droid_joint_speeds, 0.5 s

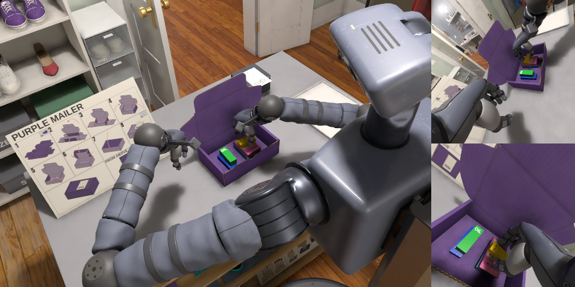R joints 42 17 -59 103 16 -87 55, 530 -13 75, 0 0 -100, 99 11 0, 33, tips 15 23 124, 20 71 126, 4 71 125, -13 71 122, -28 73 109. L joints 41 66 -39 121 74 -65 4, 474 243 183, 0 0 -100, -75 66 0, 32, tips 15 -24 125, 21 -70 125, 4 -70 125, -12 -71 122, -28 -73 110. Torso joints 776. Base. Camera -218 448 988, 62 -29 -73, -50 -86 -8

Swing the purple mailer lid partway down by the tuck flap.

[0.14, 0.38, 0.10, 0.14, 0.80, 0.44, -0.96, 0.66, 0.000, 0.000, 0.000, 0.000, 0.000, 0.000, 0.000, 0.000, 0.000, 0.000, 0.000, 0.000, 0.000, 0.000, 0.000, 0.57, -0.59, -0.14, -0.28, -0.62, -0.67, 0.95, 0.52, 0.000, 0.002, 0.000, 0.000, -0.002, 0.000, 0.000, 0.000, 0.000, 0.000, -0.002, 0.000, 0.000, -0.002, 0.000, 0.002, 0.000, 0.000, 0.000]
